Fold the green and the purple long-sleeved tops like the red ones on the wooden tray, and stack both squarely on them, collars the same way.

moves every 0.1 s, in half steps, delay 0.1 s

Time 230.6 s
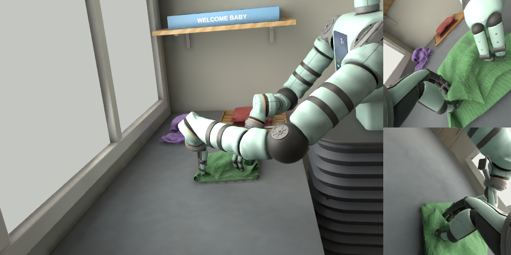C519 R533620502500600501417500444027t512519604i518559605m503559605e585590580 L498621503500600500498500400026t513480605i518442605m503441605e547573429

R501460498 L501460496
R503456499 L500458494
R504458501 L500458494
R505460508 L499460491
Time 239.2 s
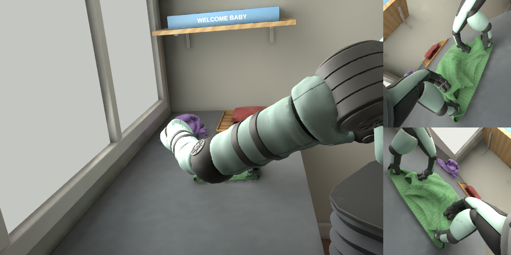C519 R533621495498599512485488598037t512515604i518564605m503565606e612585476 L498621498506599511457512411037t513485605i518436605m503436605e506569405

hold
hold
L503494497
hold
L503496499
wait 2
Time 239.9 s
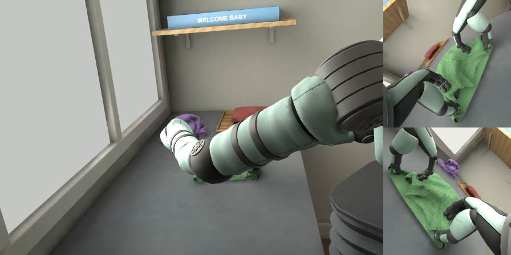C519 R533621495498599512484488598037t512515604i518564605m503565606e612585476 L499621498506599511457512411037t513485605i518436605m503436605e506569405

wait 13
R502500501 L503498499
R504502501 L503502499
R504504501 L503504499
R502504501 L504504500
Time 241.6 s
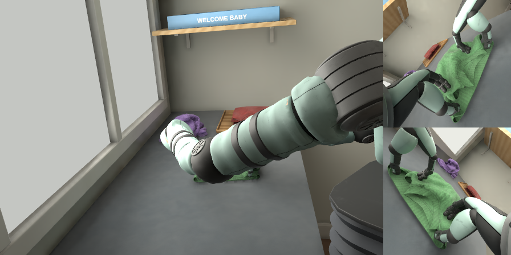C519 R533621496498599512484488598037t512515604i518564605m503565606e612585476 L499621498506599511457512411037t513485605i518436605m503436605e506569405

R502506501 L504504501
R502506501 L502506501
R504506501 L503504499
R504506501 L503502499
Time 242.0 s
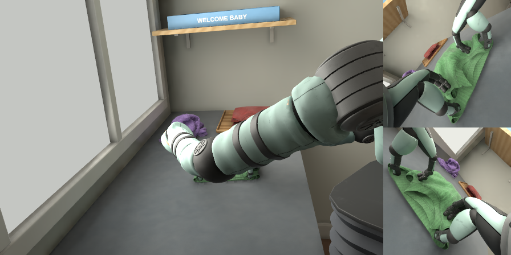C519 R533623496498599512484487598037t512515604i518564605m503564605e612585477 L499623499506599511457512411037t513485605i518436605m503436605e507570406

L500504500
hold
hold
hold
hold
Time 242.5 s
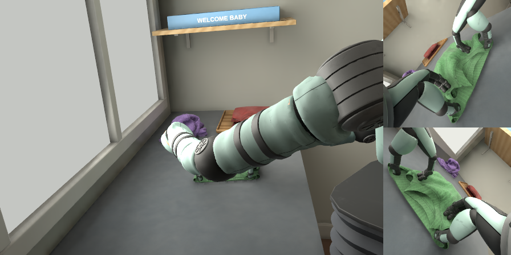C519 R533623496498599512484488598037t513515604i518564605m503564605e612585477 L499623499505599511457512411037t513485605i518436605m503436605e507569407

Ri500500501
Rt500503500i500498500m500497500 Lt500497500i500502500m500503500
Rt500506500i500495500m500495500 Lt500495500i500504500m500505500
Rt500505500i500494500 Li500504500
Rt500505500m500495500 Lt500495500i500504500m500505500
Rt500505500i500495500m500495500 Lt499494500i500504500m500505500
Ri500494500m500495500 Li500504500m500505500
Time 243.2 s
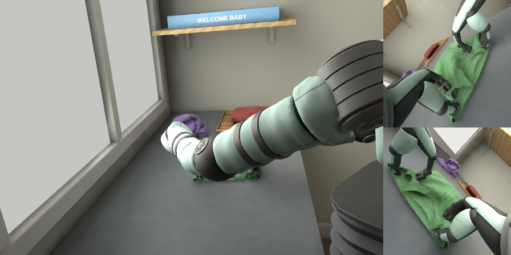C519 R533623496498599512484487598030t512517605i518560606m503561605e612585477 L499623499505599511457512411031t513484605i518439605m503440605e507569407

Rt500505500i500493500m500495500 Lt499494500i500505500m500505500
Rt500505500i500493500m500495500 Lt500493499i500505500m500505500
Rt500506500i500492499m500495500 Lt500493499i500505500m500506500
Rt500506500i500492499m500495500 Lt500493500i500505500m500506500
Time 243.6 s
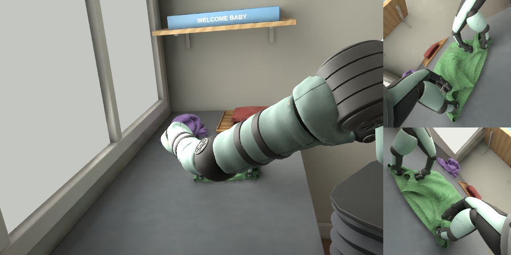C519 R533623496498599513484487598023t512521605i518554606m503557605e612585477 L499623499505599511457512411023t513480605i518444605m503446606e507569407

Rt500507500i500492500m500495500 Lt500495500i500506500m500506500
Rt500507500i500493500m500500499 Lt500495500i500506500m500506500
Rt500507499i499492499m500501500 Lt500493499i500507499m500507499
Rt500508499i499490497m500501500 Lt500493499i500508499m500507499
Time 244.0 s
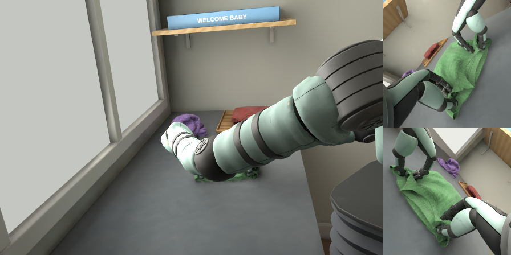C519 R533623496498599513485487598013t513526605i518549607m503555605e612585477 L499623499505599511457512411013t513475605i518448606m503451606e507570407

Rt500508499i499495498 Lt500493499i500507499m500507499
Li499507499m500506499
Rt501504499i500495498 Lt500495500i499502499m500506500
Rt502512496i499487496m500497499 Lt500494500
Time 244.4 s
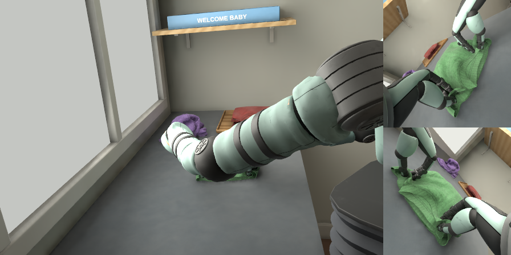C519 R533623496498599513485487598008t512531605i518548607m503555605e612585477 L499623499506599511457513411003t513470605i518452606m503457606e507570407

Rt503522491i498480493m500493498 Lt500493499i500501499
Rt504527486i497476489m500491497 Lt500492499m501502498
Lt500491497i500505498m501505497
Rt504526487i497477489 Lt501481493i499512496m501508496
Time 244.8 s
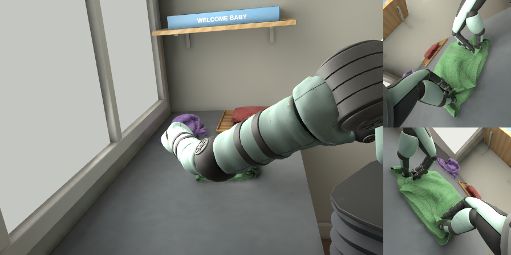C519 R533623496498599513485487598002t512534604i518546607m503552604e612585477 L499623499506599511457513411000t513468606i518452606m503459606e507570407

Lt502473487i498518492m501511494
Lt503471485i498518491m501512493
hold
Li496517492m501511494
hold
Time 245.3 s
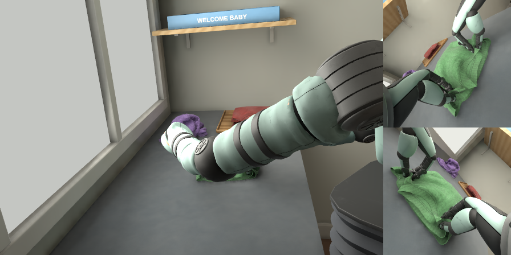C519 R533623496498599513485487598002t512535604i519546607m503552604e612585477 L499623499506599511457512411000t514466605i519454605m504460606e507570407

hold
hold
hold
R501506498
hold
L501504498
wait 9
R501504496 L501502496
R501498498 L501496496
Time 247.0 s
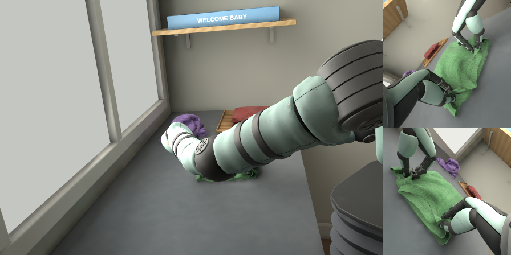C519 R533623497498599513485487598002t512535604i519546607m503552604e612585477 L499623499506599511457512411000t514467605i518454605m503461606e507570407

R503490499 L503488499
R503484499 L503482499
R503478499 L503478499
R503476499 L503476499
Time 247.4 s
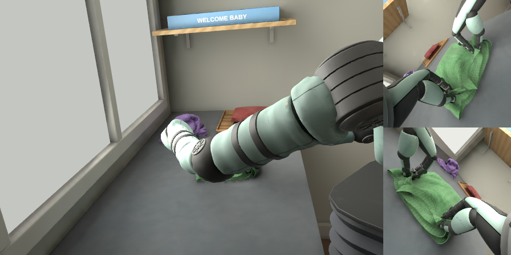C519 R533621497498599512485488598001t511535604i519546607m503552604e612586477 L499621499505599511457512411000t514466605i518454605m503461606e506569406

R504478500 L504476500
R504478501 L504476501
R501478503 L501476503
R501478503e496490509 L501478503
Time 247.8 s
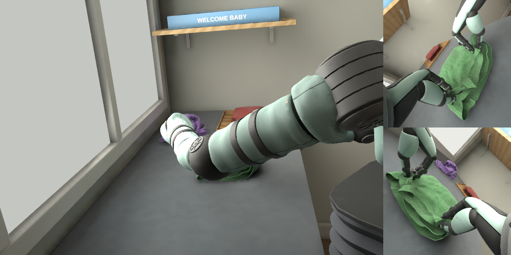C519 R533616497498599512484488598001t511535604i519545606m503552604e612586476 L499616500505599511457512411000t514466605i518454605m503461606e505568406

R503482503 L504482501
R503486503 L504486501
hold
hold
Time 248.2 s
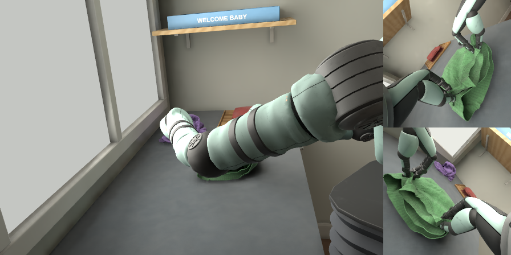C519 R533613498498599512484488598001t511535604i519545606m503552604e612584478 L499613500505599511457512411000t514466605i518454605m503461606e504567406

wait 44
Rm501494498
hold
hold
hold
R503494499 L503492499502500501500
R504490501503500499500 L504488501504500501500
R503482503505500498500 L504482501504500500500
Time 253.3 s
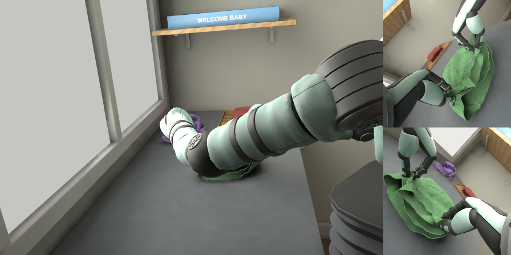C519 R533613498498599512485488598001t511535604i519545606m504551604e612584477 L499613500505599511457513411000t514466605i518454605m503461606e504567406

R504476506508500497500 L505476504506500500500
R503472508508500497500 L505472508510500502500
R505468510510500495500 L507468511511500500500
R506466513510500495500 L507466511511500500500
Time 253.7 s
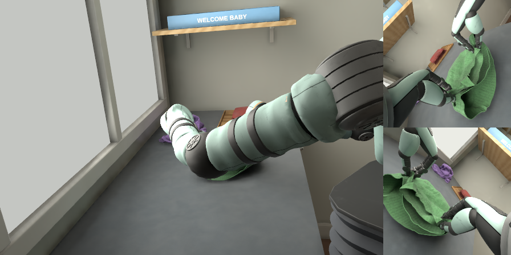C519 R533609499501599517484483597001t511535604i519545606m504551604e611584477 L499609502505599516456517412000t514466605i518454605m503461606e503567405

R506466513510500495500 L506464513511500500500
R506466513510500495500 L506466513511498500500
R508466514512500496500 L505466515513498499500
R507468515512502496500 L505468515513500499500
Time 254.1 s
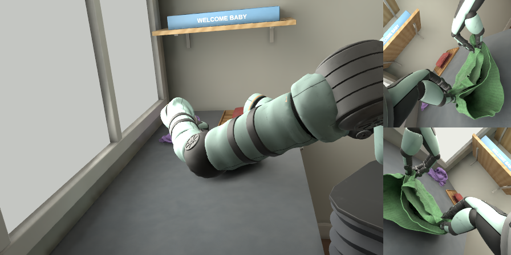C519 R534602503504597525483476596001t511535604i519545606m504551604e609583478 L500602506505597524457524413000t514466605i518454605m503461606e503566405

R506470517512502496500e496484516 L509468516511500500500
R507470520511500498500 L508470518511500498500
R507470520511500498500 L507470520511500498500
R507472520511500498500 L507470520511500498500
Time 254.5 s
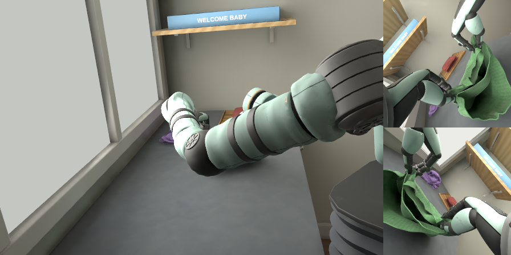C519 R535596507507594533483468593001t511535604i519545606m504551604e609580481 L501596510506594533458533416000t514466605i518454605m503461606e503565406

R507470520511500498500 L507470520511500498500
R508468518511500498500 L508470518511500498500
R508468518511500498500 L506468517511500498500
R507470515511500498500 L507468515511500498500
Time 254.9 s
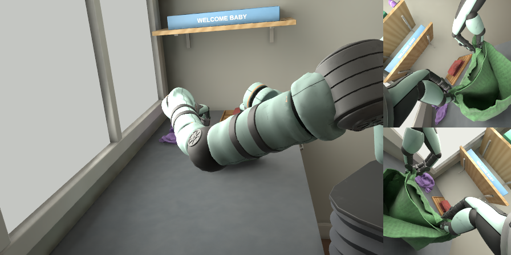C519 R537590512508591541483461590001t511535604i519545606m504551604e609578483 L502590515508591541458540419000t514466605i518454605m503461606e505564409

R506468513511500498500 L508468514511500498500
R506466513511500498500 L506466513511500498500
R506466513510500497500 L505466510509500499500
R505472510509500499500e500484517 L505470508509500499500
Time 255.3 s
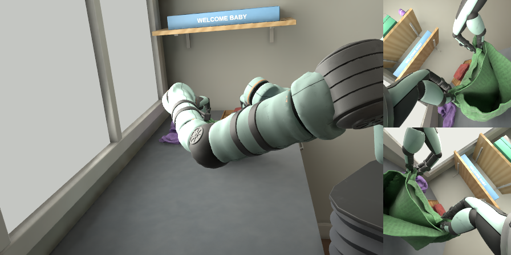C519 R538583516510587549482453587001t511535604i519545606m504551604e609576486 L503583519509587549459548422000t514466605i518454605m503461606e506564410

R504476506507500498500e500484517 L506476507509500499500
R505482504504500500500e498490510 L505482504
R503488503504500500500 L504486501503500499500
hold
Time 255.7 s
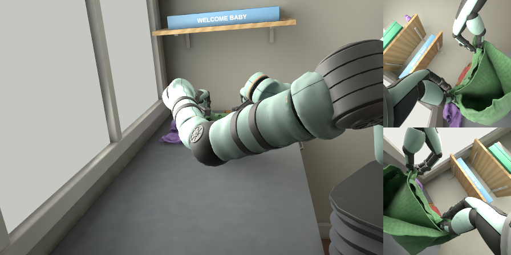C519 R538578518510584553482449584001t511535604i519545606m504551605e609574488 L504578521510584553459552425000t514466605i518454606m503461606e506563411

hold
R503496497
hold
hold
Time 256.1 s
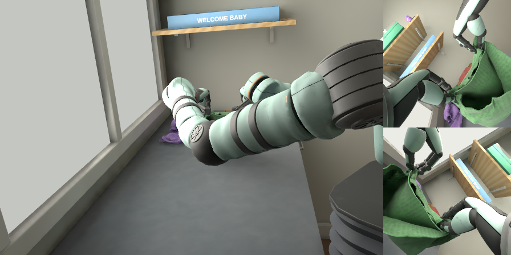C519 R538578518511583554481448584001t510535604i519545606m504551605e609574488 L504578521510584553459553425000t514466605i518454606m503461606e506563412

hold
hold
hold
hold
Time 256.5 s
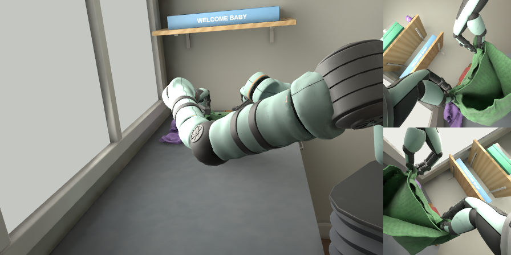C519 R538578518511583554481448584001t510535604i519545606m504551605e609574488 L504578521510584553459553425000t514466605i518454606m503461606e506563412

hold
hold
hold
hold
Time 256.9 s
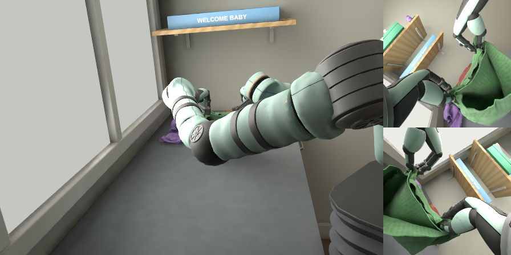C519 R538578518511583554481448584001t510535604i519545606m504551605e609574488 L504578521510584553459553425000t514466605i518454606m503461606e506563411

hold
hold
hold
hold
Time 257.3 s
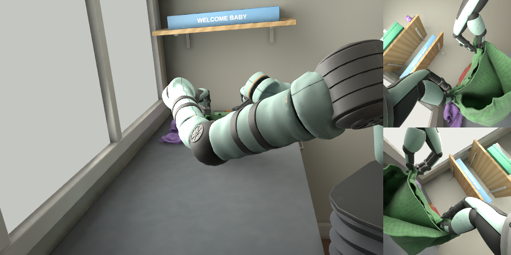C519 R538578518511583554481448584001t510535604i519545606m504551605e609574488 L504578521510584553459553425000t514466605i518454606m503461606e506563411

hold
hold
hold
hold
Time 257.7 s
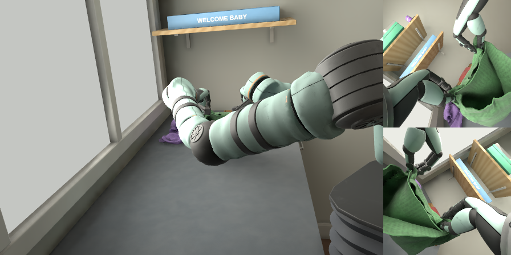C519 R538578518511583554481448584001t510535604i519545606m504551605e609574488 L504578521510584553459553425000t514466605i518454606m503461606e506563411

R508496497499500502500 L510494497
R515494493499502502500 L516492497501502503500
R521492491501506503500 L522492498500506504500
R524490488500506504500 L529492498500508504500
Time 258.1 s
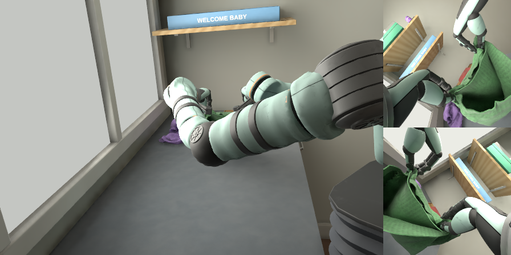C519 R540577518510584554482449584001t510535604i519545606m504551605e610575488 L505577521510584554458553426000t514466605i518454606m503461606e506563411

R527492487500506504500 L529490496500506504500
R528492487502508505500 L529490496500506504500
R528492489503508503500 L529490498501506503500
R526492488501506503500 L529490498501506503500
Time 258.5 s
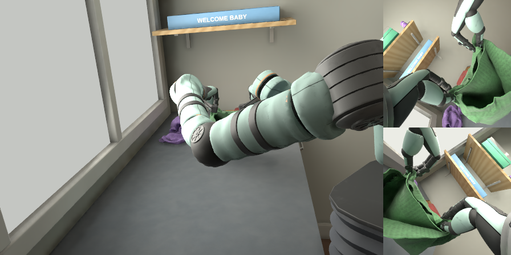C519 R545576515510584554488448584001t510535604i519545606m504551605e612580484 L511576521510584553453551428000t514466605i518454606m503461606e506564411

R521492489501506503500 L524492498501506503500
R517494494501504503500 L518494498501506503500
R510494497 L511494498
R503496497 L505496498
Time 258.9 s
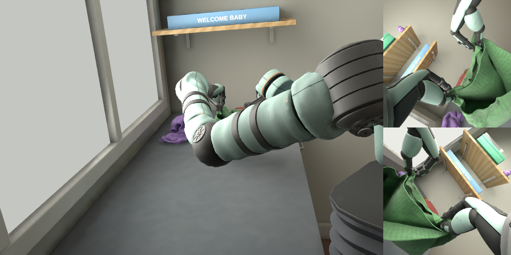C519 R550575514510584554493447584000t510535604i519545606m504551605e614583482 L516575521511584553449551431000t514466605i518454606m503461606e507564412

hold
hold
hold
hold
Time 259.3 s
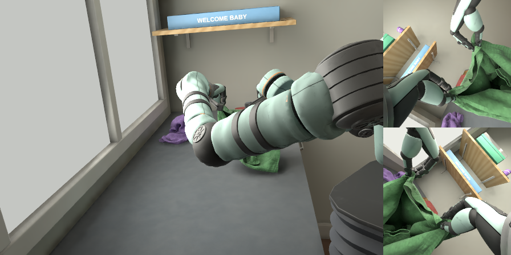C519 R550575514510584554493447584000t510535604i519545606m504551605e614583481 L516575521511584553448551431000t514466605i518454606m503461606e507564412

hold
hold
hold
B502497500
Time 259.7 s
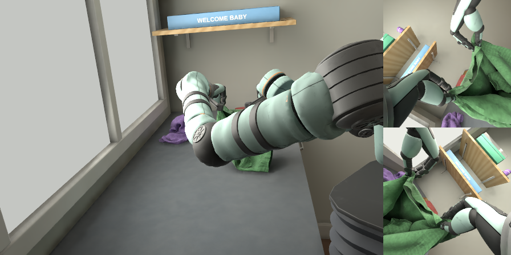C519 R550575514510584554493447584000t510535604i519545606m504551605e614583481 L516575521511584553449551431000t514466605i518454606m503461606e507564412

B507491500
B513484500
B519478500
B524472500
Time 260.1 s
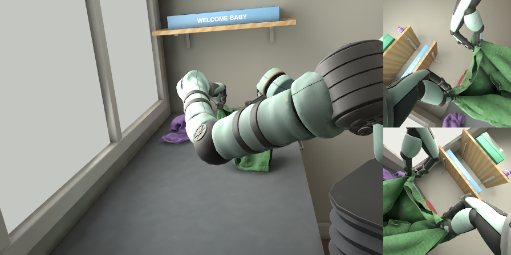C519 R550575517510583554493446584000t510535604i519545606m504551605e615583486 L517575524511584554449551431000t514466605i518454606m503461606e508564417

B528466500
B532461500
B536457500
B539453500
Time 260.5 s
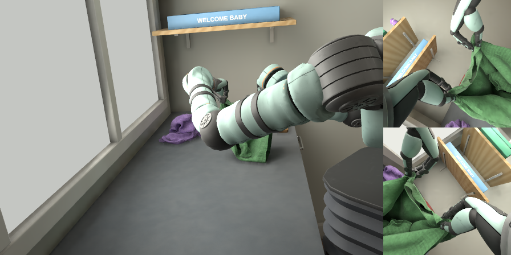C519 R554575537510584554493447584000t510535604i519545606m504551605e618583505 L521575544511584553449551431000t514466605i518454606m503461606e512564436

B541450500
B542448500
B543447500
B543447500
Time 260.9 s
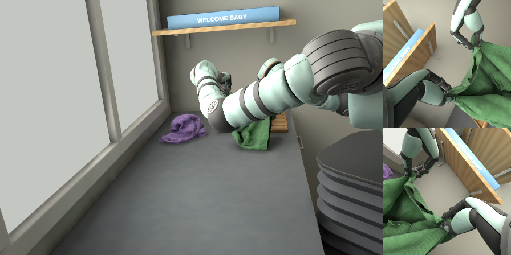C519 R560575565510584554493447584000t510535604i519545606m504551605e624583533 L526575572511584553449551431000t514466605i518454606m503461606e517564463

R503496497 B543448500
B542450500
B540452500
B536455500
